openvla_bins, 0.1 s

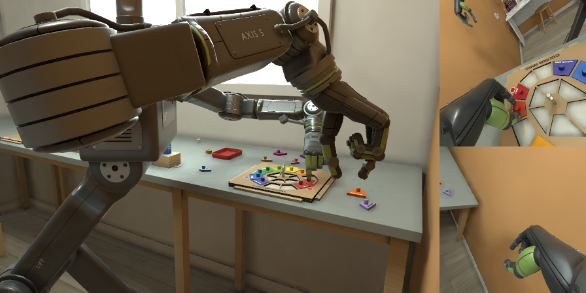R 197 36 495, 1 97 23, 100 -1 -2, 13, tips 15 27 124, 15 67 125, 7 44 74, -10 40 66, -22 39 60. L 287 92 1053, 0 98 19, 19 -19 96, 8, tips 15 -31 124, 15 -62 125, 6 -45 62, -10 -43 55, -22 -42 50. Base. Camera 372, 0 -97 -23

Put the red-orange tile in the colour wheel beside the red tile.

128 128 128 128 128 128 34 128 128 128 128 128 128 128 128 128 128 128 128 128 128 128 129 121 132 128 118 126 25 128 128 128 128 128 128 128 128 130 128 129 130 128 128 130 128 128 128
